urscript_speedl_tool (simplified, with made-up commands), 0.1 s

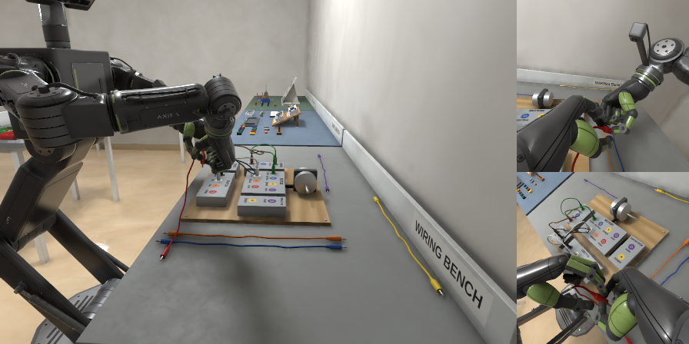R -144 239 753, -73 60 32, 68 58 45, 1, tips 18 35 106, 19 57 107, 7 45 63, -10 43 56, -22 42 51. L -142 220 769, 14 64 -76, -99 12 -8, 22, tips 15 -28 125, 24 -66 125, 7 -65 126, -10 -40 66, -21 -39 60. Base. Camera 407, 0 33 94, 100 0 0

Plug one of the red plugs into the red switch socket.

right: speedl(in_tool([0.000, 0.000, 0.000, 0.00, 0.00, 0.00]), a=5)
right: rq_move(255)
right: set_thumb([0.000, 0.000, 0.000])
right: set_index([0.000, 0.000, 0.000])
right: set_middle([0.000, 0.000, 0.000])
right: set_ring([0.000, 0.000, 0.000])
right: set_little([0.000, 0.000, 0.000])
left: speedl(in_tool([0.000, 0.000, 0.000, 0.00, 0.00, 0.00]), a=5)
left: rq_move(223)
left: set_thumb([0.000, 0.000, 0.000])
left: set_index([0.000, 0.000, 0.000])
left: set_middle([0.000, 0.000, 0.000])
left: set_ring([0.000, 0.000, 0.000])
left: set_little([0.000, 0.000, 0.000])
set_base([0.000, 0.000, 0.00])
